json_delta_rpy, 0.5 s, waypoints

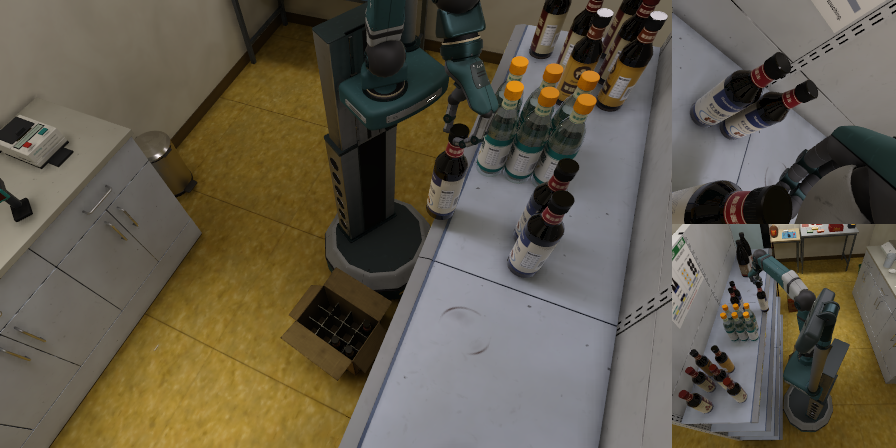R 524 -172 1519, -12 -28 -95, 99 8 -14, 21, tips 14 29 124, 20 69 125, 4 60 123. Base. Camera 900 -599 2104, -49 21 -85, 53 84 -10

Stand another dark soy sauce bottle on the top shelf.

{"arm": {"position": {"x": 64.3, "y": 50.1, "z": -2.3}, "rotation": {"roll": 0.0, "pitch": -0.2, "yaw": 6.8}, "grip": 0.07, "thumb": {"thumb_x": 2.3, "thumb_y": 25.2, "thumb_z": -9.1}, "index": {"index_x": 0.1, "index_y": -26.5, "index_z": -9.8}, "middle": {"middle_x": 0.3, "middle_y": -2.7, "middle_z": -1.0}}}
